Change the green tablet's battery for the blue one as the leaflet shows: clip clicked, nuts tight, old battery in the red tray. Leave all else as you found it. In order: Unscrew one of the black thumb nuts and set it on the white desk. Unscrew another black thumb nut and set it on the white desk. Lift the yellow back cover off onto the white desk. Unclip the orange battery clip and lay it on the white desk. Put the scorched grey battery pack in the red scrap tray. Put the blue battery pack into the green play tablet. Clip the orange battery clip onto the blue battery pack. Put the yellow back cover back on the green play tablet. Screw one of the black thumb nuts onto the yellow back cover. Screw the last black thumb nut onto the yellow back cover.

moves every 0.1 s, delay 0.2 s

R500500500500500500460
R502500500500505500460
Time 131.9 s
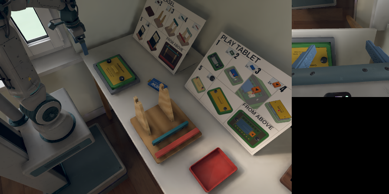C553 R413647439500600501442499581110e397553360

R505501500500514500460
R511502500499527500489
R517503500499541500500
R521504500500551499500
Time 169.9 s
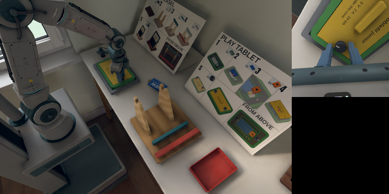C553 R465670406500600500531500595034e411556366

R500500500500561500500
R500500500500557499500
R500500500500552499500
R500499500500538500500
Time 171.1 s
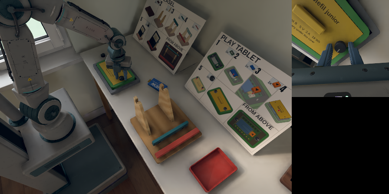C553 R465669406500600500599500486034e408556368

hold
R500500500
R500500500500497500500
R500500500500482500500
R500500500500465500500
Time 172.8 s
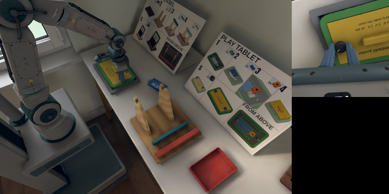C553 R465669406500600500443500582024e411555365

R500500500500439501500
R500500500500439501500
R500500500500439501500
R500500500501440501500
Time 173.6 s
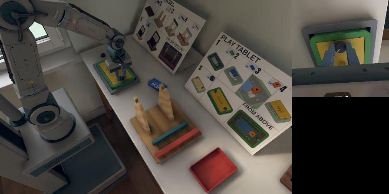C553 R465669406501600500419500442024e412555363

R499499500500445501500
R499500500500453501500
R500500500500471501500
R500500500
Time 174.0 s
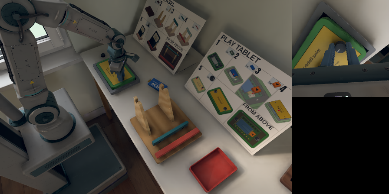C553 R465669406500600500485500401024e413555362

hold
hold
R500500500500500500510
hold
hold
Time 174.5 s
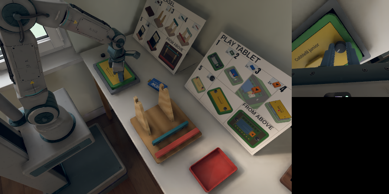C553 R465669406500600500502500400024e414555362

hold
R500499500500510500500
R500499500499527500500
R500500500499543499500
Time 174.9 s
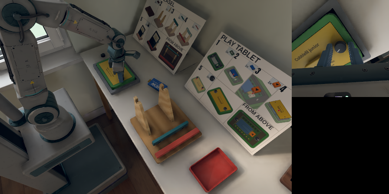C553 R465669406500600500502500400034e414555362

R500501500500553499500
R500500499500558499500
R500499499500561500500
R500500500500561500500
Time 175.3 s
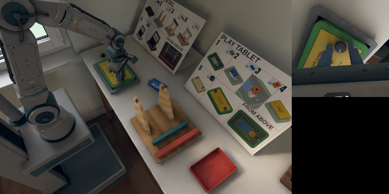C553 R465669406500600500444500417034e413555362

R500500500500561500500
R500500500499560500500
R500500500499561500500
R500500500500561500500
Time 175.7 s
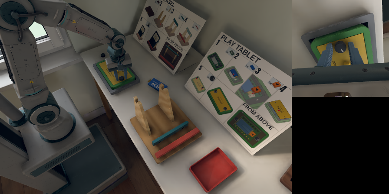C553 R465669406500600500403500477034e412555363

R500500500500561499500
R500500500500560499500
R500500500500560500500
R500500500500561500500
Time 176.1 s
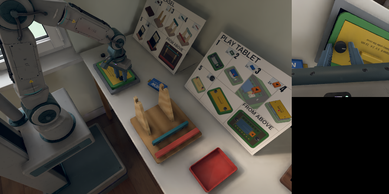C553 R465669406500600500425500566034e411555364

R500500500500561500500
R500500500499561500500
R500500500500561500500
R500500500500560499500
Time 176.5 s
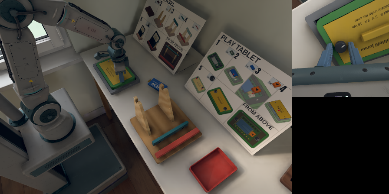C553 R465669406500600500489500599034e411555365

R500500500500560499500
R500500500499561500500
R500500500500561500500
R500500500500557499500
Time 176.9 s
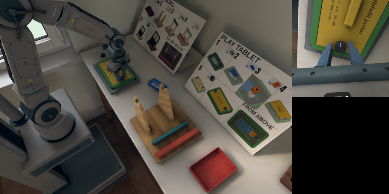C553 R465669406500600500567500574034e410555366

R500499500500552499500
R500500500500538500500
R500500500500519500500
hold
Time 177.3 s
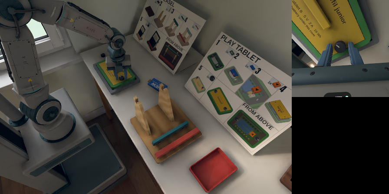C553 R465669406500600500600500504034e409556367

hold
R500500500500500500500
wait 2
R500500500500500500466
hold
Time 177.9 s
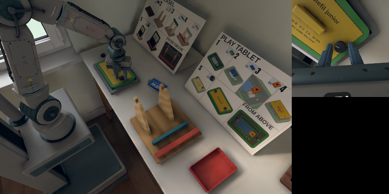C553 R465669406500600500599500486034e409556367

hold
hold
R500500500500497500500
R500500500500482500500
R500500500500465500500
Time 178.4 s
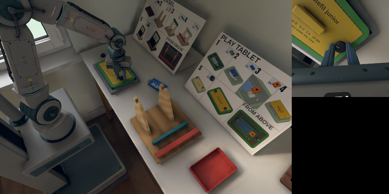C553 R465669406500600500599500486024e409556367

R500500500500451501500
R500500500500443501500
R500500500500440501500
R500500500500440501500
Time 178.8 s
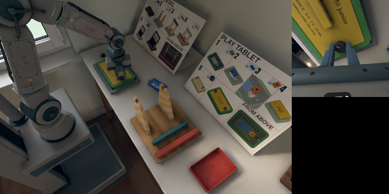C553 R465669406500600500596500528024e409555367

R500500500500439501500
R500500500500439501500
R500500500500439501500
R500500500500439501500
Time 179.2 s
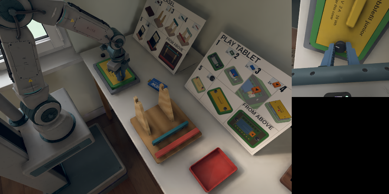C553 R465669406500600500544500590024e410555365

R500500500500439501500
R500500500500440500500
R500500500500440500500
R500500500500439500500
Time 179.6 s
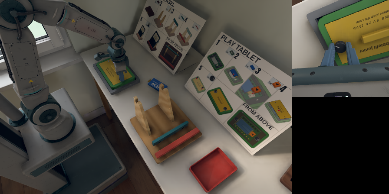C553 R465669406500600500452500588024e411555364

R500500500500439501500
R500500500500439501500
R500500500500439501500
R500500500500439501500e500500500
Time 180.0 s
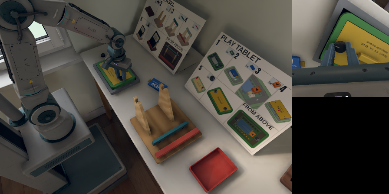C553 R465669406500600500405500532024e412555364

R500500500500440501500
R500500500500440501500
R500499500500439501500
R500499500500440501500
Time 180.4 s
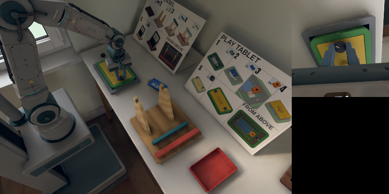C553 R465669406501600500419501442024e412555363

R500499499500445501500
R499500499500453501500
R500500500499471501500
hold
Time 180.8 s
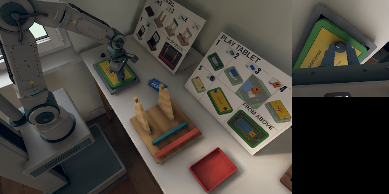C553 R465669406500600500477500403024e413555362

R500500500500498500500
hold
hold
hold
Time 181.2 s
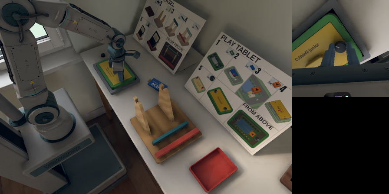C553 R465669406500600500503500400024e413555362

R500500500500500500510
hold
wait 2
R500499500500510500500
R500499500500527500500
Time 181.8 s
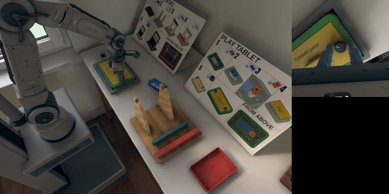C553 R465669406500600500503500400034e413555362

R500500500500543500500
R500500500500553500500
R500500500499558500500
R500500500499560499500
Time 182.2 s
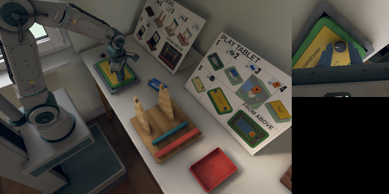C553 R465669406500600500470500404034e413555362

R500500500499561499500
R500500500500561499500
R500500500500560500500
R500500500500560500500
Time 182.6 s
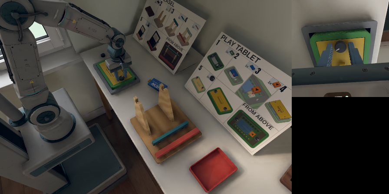C553 R465669406500600500410500457034e412555363

R500500500500560500500
R500500500500561500500
R500500500500561500500
R500500500499561500500
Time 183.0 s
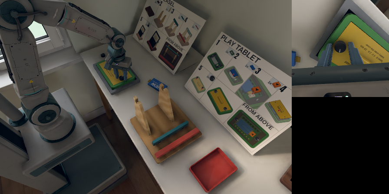C553 R465669406500600500408500538034e411555364

R500500500499560499500
R500500500500560499500
R500500500500560499500
R500500500500561500500
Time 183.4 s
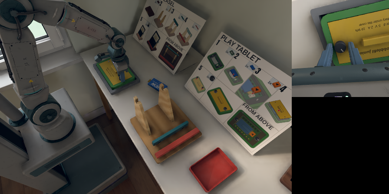C553 R465669406500600499478501597034e410555365

R500500500500561500500
R500500500500560500500
R500500500500560499500
R500500500500560499500
